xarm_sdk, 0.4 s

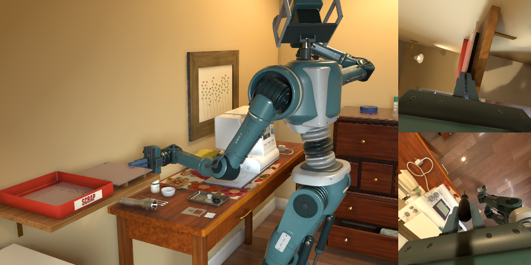R 213 -450 1184, 0 0 -100, -97 24 0, 25. L 526 410 947, 16 99 0, 0 0 -100, 3. Base. Camera -517 1449 1382, 57 -80 -21, -82 -58 -2
right.set_servo_cartesian([212.7, -450.1, 1184.4, 179.8, -0.2, -103.7])
right.set_gripper_position(195)
left.set_servo_cartesian([526.2, 410.3, 947.1, -90.1, -0.1, -9.1])
left.set_gripper_position(24)
base.move(0.0, 0.0, 0.0)

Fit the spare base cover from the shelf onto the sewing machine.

right.set_servo_cartesian([212.8, -450.1, 1184.9, 179.8, -0.2, -103.7])
right.set_gripper_position(2)
left.set_servo_cartesian([526.2, 410.1, 956.7, -90.3, 0.0, -9.0])
left.set_gripper_position(0)
base.move(-0.2, 0.0, 0.0)
